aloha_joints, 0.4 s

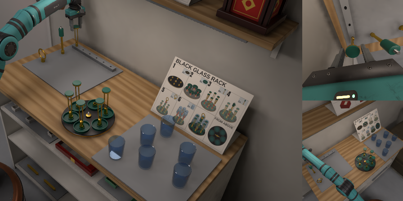R joints 1 34 50 0 95 -76, 977 -20 154, 0 0 -100, -97 26 0, 50. Base. Camera -449 -1083 1064, 73 27 -63, 43 -90 11
[0.021, 0.594, 0.881, -0.004, 1.662, -1.333, 0.45, 0.000, 0.000, 0.000]

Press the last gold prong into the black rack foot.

[0.024, 0.594, 0.882, 0.005, 1.661, -1.334, 0.09, 0.000, 0.000, 0.000]
